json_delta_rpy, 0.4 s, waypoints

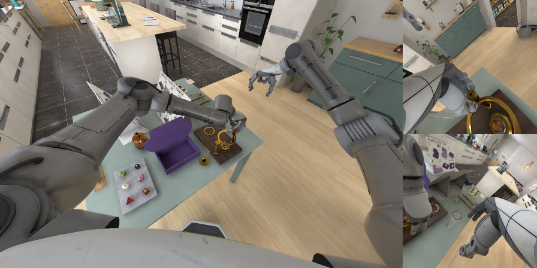R 784 -199 335, 0 0 -100, 55 84 0, 74, tips 11 6 134, 25 96 136, 7 96 135, -11 43 72. L 656 -111 155, -1 1 -100, -57 82 1, 28, tips 15 -27 134, 26 -72 136, 7 -71 135, -10 -43 67. Base. Camera 134 9 737, 62 9 -78, 14 -99 0

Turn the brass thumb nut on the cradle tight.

{"right": {"position": {"x": 0.0, "y": 0.2, "z": 0.1}, "index": {"index_x": -0.1, "index_y": 0.1, "index_z": 0.0}, "middle": {"middle_x": 0.0, "middle_y": 0.5, "middle_z": 0.0}, "ring": {"ring_x": 0.0, "ring_y": 0.0, "ring_z": 0.3}}, "left": {"position": {"x": 0.3, "y": -0.7, "z": -0.5}, "rotation": {"roll": -0.5, "pitch": -0.3, "yaw": 44.2}, "grip": 0.35, "thumb": {"thumb_x": -1.0, "thumb_y": 3.0, "thumb_z": 0.0}, "index": {"index_x": 0.0, "index_y": -4.5, "index_z": -0.4}, "middle": {"middle_x": -0.4, "middle_y": -5.6, "middle_z": 0.3}, "ring": {"ring_x": 0.0, "ring_y": 0.0, "ring_z": 4.0}}, "base": {"forward": 0.1, "left": 0.0, "turn_left": 0.0}}
